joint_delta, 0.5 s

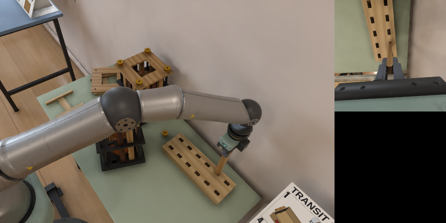R joints 19 62 -5 51 5 67 64, 693 -248 215, 0 0 -100, 100 4 0, 11. Torso joints 592. Base. Camera 214 -436 985, 42 46 -78, 78 -62 6

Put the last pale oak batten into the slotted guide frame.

R499436507508489554493489 B500500500
